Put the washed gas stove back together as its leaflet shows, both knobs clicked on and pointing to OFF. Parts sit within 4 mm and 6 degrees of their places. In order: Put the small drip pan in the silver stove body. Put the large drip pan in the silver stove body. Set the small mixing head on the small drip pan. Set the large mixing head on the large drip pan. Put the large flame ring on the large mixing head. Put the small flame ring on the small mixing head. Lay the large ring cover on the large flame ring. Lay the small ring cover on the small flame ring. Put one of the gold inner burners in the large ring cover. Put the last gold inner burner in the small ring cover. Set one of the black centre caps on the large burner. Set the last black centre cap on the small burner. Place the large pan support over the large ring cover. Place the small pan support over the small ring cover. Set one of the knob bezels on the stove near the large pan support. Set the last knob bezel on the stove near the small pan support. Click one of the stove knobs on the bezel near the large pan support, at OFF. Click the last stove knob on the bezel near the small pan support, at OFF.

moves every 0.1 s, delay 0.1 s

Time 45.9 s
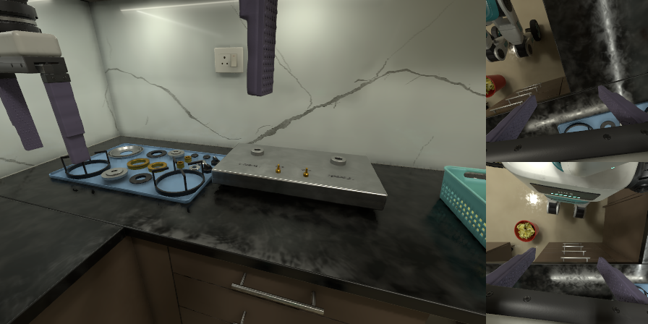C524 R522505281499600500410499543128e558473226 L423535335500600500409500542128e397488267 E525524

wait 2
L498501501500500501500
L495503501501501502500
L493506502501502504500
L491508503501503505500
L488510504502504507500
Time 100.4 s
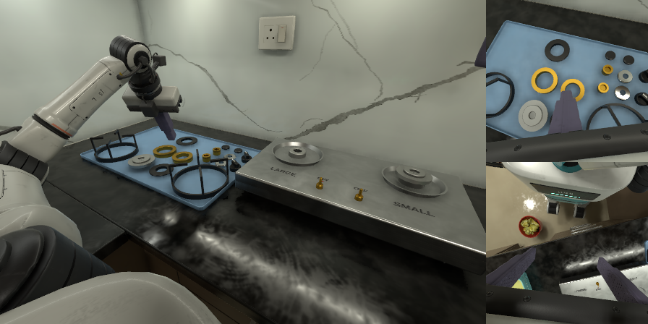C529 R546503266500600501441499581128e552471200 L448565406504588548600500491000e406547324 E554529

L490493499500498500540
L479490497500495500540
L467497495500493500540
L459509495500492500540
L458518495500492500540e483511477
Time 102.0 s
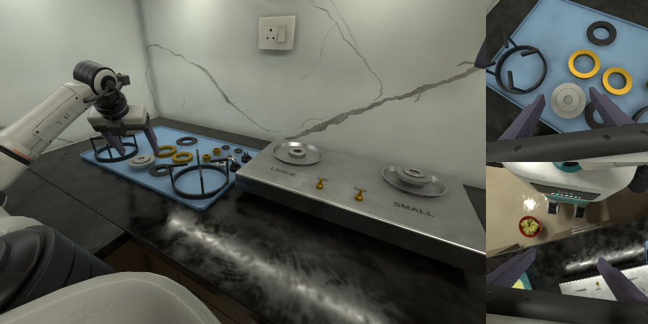C529 R546503266500600501441499581128e552471200 L422577403495588548599500510091e397553310 E554529

L499515500
L500511500
L500507500e500504499
hold
hold
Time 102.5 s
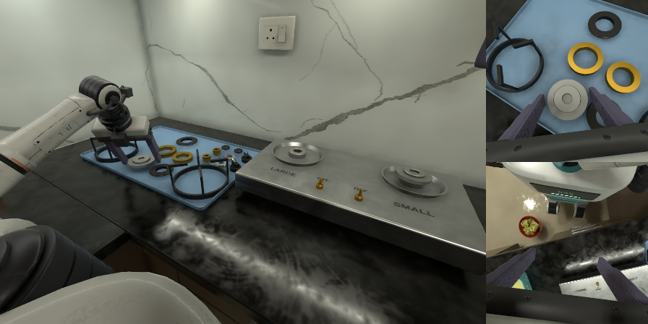C529 R546503266500600501441499581128e552472200 L422584403495588548599500510091e396554308 E554529

L500500499500500500460
L500500499500500500460
L500500500500500500460
L500500500500500500460
L500500500500500500490
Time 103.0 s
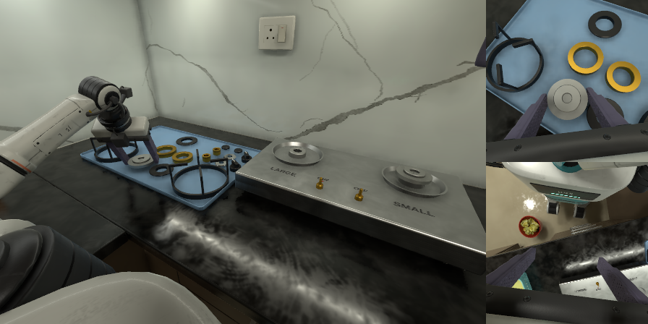C529 R546503266500600501441499581128e552471200 L422583403495588548599500510078e396554308 E554529

L500500500500500500490
L500500500500500500490
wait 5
L502485501
L507470502500501500500
L521464504500503500500
L534466506501505500500e516490526
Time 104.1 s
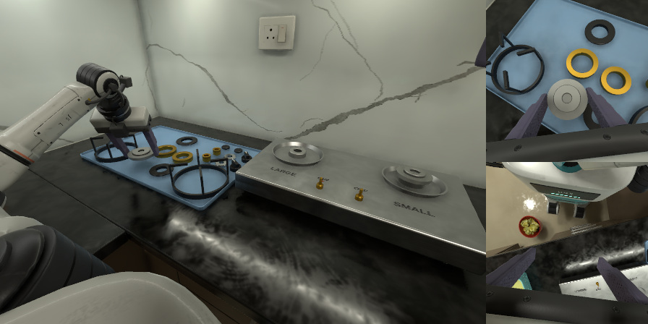C529 R546503266500600501441499581128e552472200 L427573404496588548600500508078e399551313 E554529

L545474507501506501500e520490529
L551483507500506500500
L554490506500506500500
L554492505500506500500
L555493503500507500500
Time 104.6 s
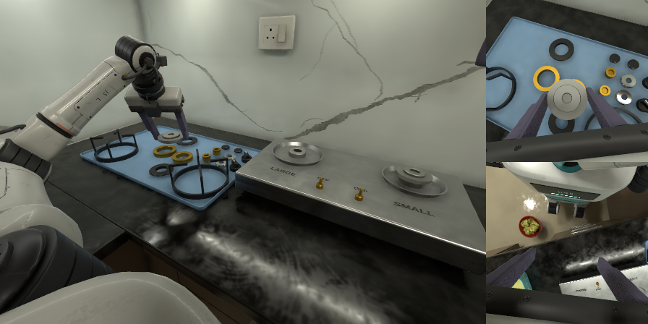C529 R546503266500600501441499581128e552471200 L454564407501588548600501497078e410545328 E554529

L555492501500507499500
L554492499501507499500
L554492497501507500500
L555492495500507500500
L555493493500507500500
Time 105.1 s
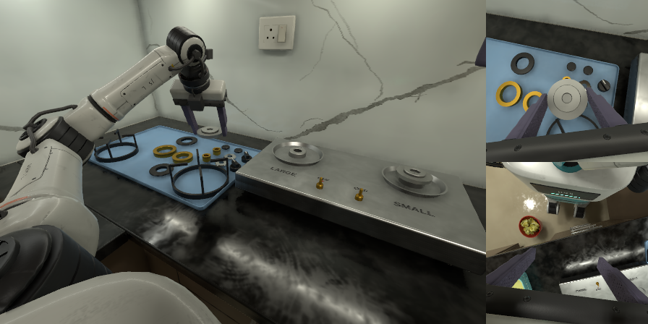C529 R546503266500600501441499581128e551471200 L484560406507588548599500484078e425539339 E554529

L554493492500507499500e530490514
L553492490500506499500e530488512
L553492488500507500500e532489511
L553493486501507500500e532489509
L552493485501507499500
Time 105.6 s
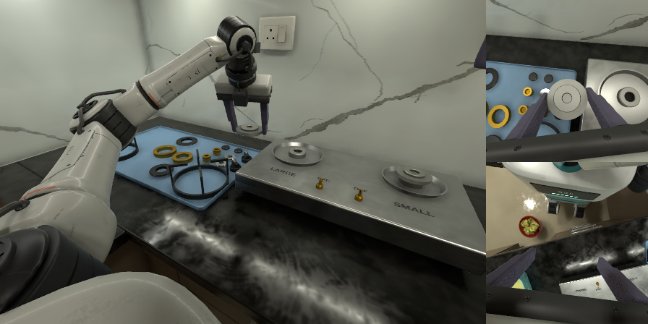C529 R546503266500600501441499581128e552471200 L514557400513588546596501471078e443533346 E554529

L551492484500506499500
L551496481500506500500
L549500481500506500500
L536510485500505499500
L522518491500504499500
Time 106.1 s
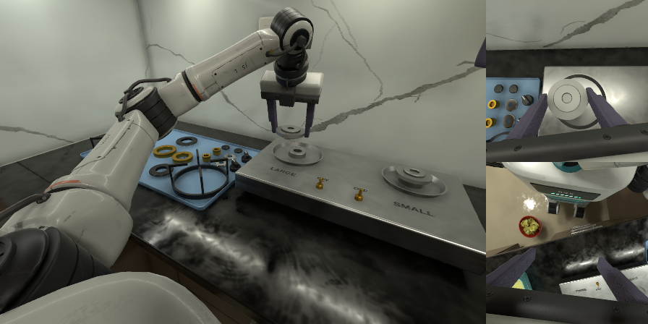C529 R546503266500600501441499581128e551471200 L540556391518588544592500461078e460530348 E554529

L509514496
hold
hold
hold
L500505500
L500510500
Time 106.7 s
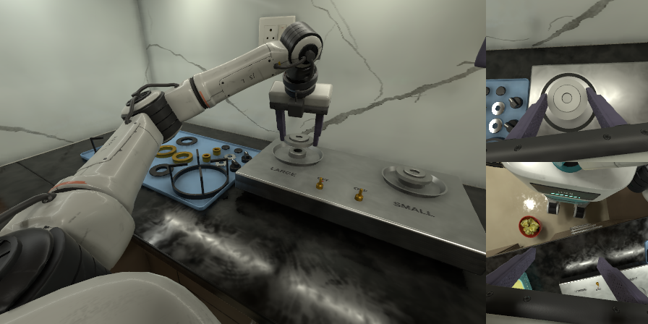C529 R546503266500600501441499581128e552471200 L542560390520587544591500459078e461531348 E554529

L499510500
L499508500
L500507500
L500507500
L500506500
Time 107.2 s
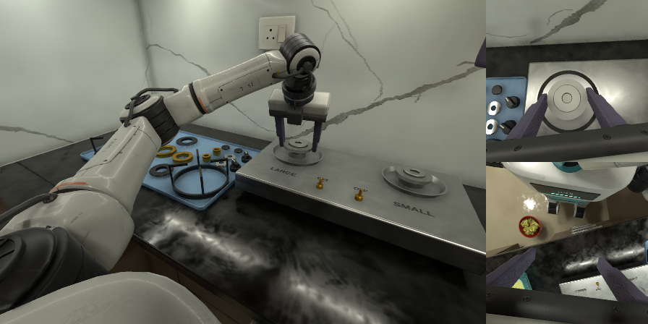C529 R546503266500600501441499581128e552472200 L542565390520587544591500459078e459533348 E554529

L500504500
L500502500
L500502500
hold
hold
L500502500500500500515
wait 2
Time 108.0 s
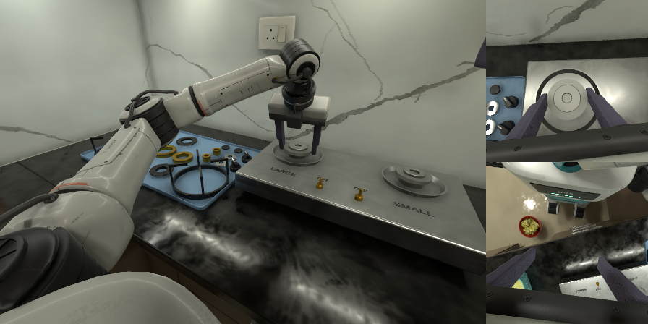C529 R546503266500600501441499581128e552472200 L542566390520587545591500459078e459534348 E554529

hold
hold
hold
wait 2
L499485500
L496471501500499500497
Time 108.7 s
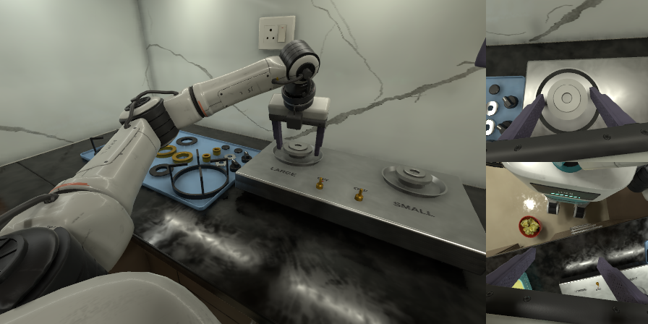C529 R546503266500600501441499581128e552472200 L542567390520587544591500459093e460533348 E554529

L482470506500498500500
L465477512500497500500
L454489516500496500500
L451499516500495501500
L450503517500495501500
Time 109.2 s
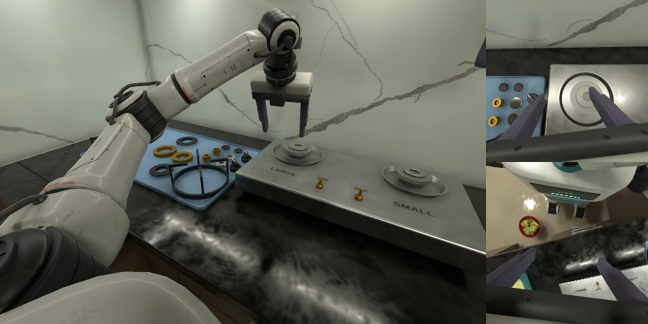C529 R546503266500600501441499581128e552472200 L526555395518587545593500464090e449532347 E554529

L450503517500496500500
L449504517500495500500
L450504517500495500500
L450504517500495501500
L450504517500495501500
